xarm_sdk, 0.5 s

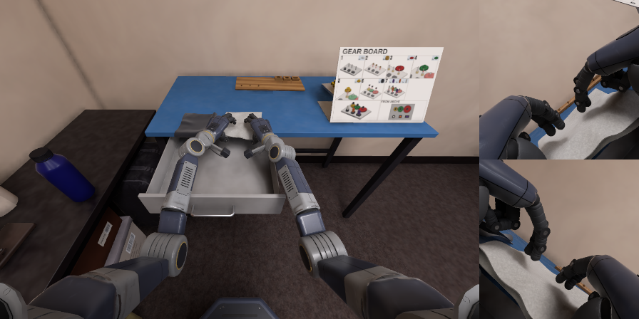R 757 -45 834, 66 25 -70, 66 24 71, 82, tips 15 -2 124, 23 95 125, 6 95 125, -10 40 66, -21 39 59. L 747 44 847, 63 -31 -71, -63 32 -70, 62, tips 15 -8 124, 24 -85 125, 7 -85 125, -10 -40 66, -22 -40 59. Base. Head 0 46. Camera 115 0 1322, 69 0 -72, 0 -100 0
right.set_servo_cartesian([756.7, -45.3, 833.6, 134.8, -0.1, 110.4])
right.set_gripper_position(727)
right.move_thumb(14.8, -1.7, 124.4)
right.move_index(23.5, 95.4, 125.4)
right.move_middle(6.4, 95.4, 125.1)
right.move_ring(-9.6, 40.5, 65.6)
right.move_little(-21.2, 38.9, 59.5)
left.set_servo_cartesian([746.7, 44.3, 846.6, -135.2, 0.4, -116.5])
left.set_gripper_position(546)
left.move_thumb(14.9, -8.4, 124.1)
left.move_index(23.7, -85.0, 125.1)
left.move_middle(6.6, -85.1, 125.0)
left.move_ring(-10.0, -40.1, 65.8)
left.move_little(-21.6, -39.5, 59.2)
base.move(0.0, 0.0, 0.0)
head.move(0.1, 45.8)

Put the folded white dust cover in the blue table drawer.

right.set_servo_cartesian([752.5, -46.3, 836.8, 134.8, -0.1, 110.5])
right.set_gripper_position(635)
right.move_thumb(14.8, 3.3, 124.4)
right.move_index(23.5, 90.4, 125.4)
right.move_middle(6.4, 90.4, 125.1)
right.move_ring(-9.6, 40.6, 65.2)
right.move_little(-20.9, 38.9, 59.3)
left.set_servo_cartesian([745.6, 44.5, 845.1, -134.6, 0.1, -116.5])
left.set_gripper_position(439)
left.move_thumb(14.9, -14.4, 124.1)
left.move_index(23.7, -79.0, 125.1)
left.move_middle(6.6, -80.1, 125.0)
left.move_ring(-10.1, -40.0, 65.8)
left.move_little(-21.0, -39.6, 58.7)
